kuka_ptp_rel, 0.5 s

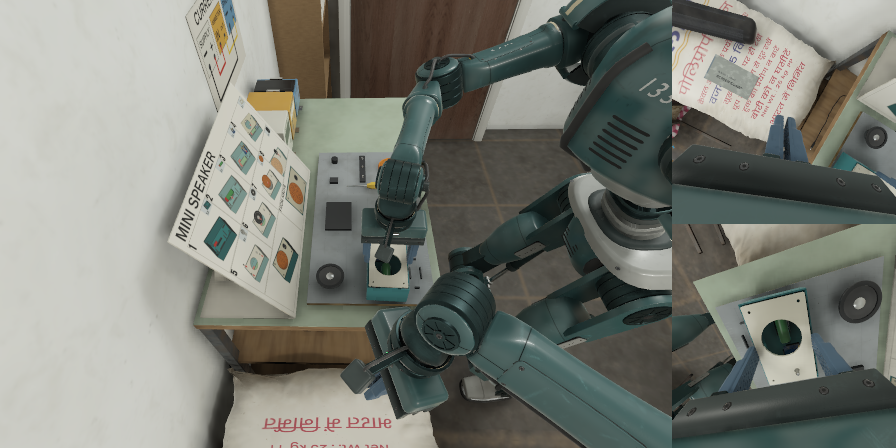R joints 74 -6 -83 70 -107 92 -14, 445 106 894, 0 0 -100, 100 -3 0, 73. L joints 74 70 -72 109 -111 82 56, 488 369 972, 33 10 -94, 31 -95 0, 4. Torso joints 400. Base. Camera 517 496 1489, 5 -62 -78, -100 -4 -3

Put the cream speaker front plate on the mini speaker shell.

R: PTP_REL {A1 0.00, A2 0.04, A3 0.01, A4 0.07, A5 0.01, A6 -0.02, A7 0.00}
R: GRIP(84.1)
L: GRIP(6.9)
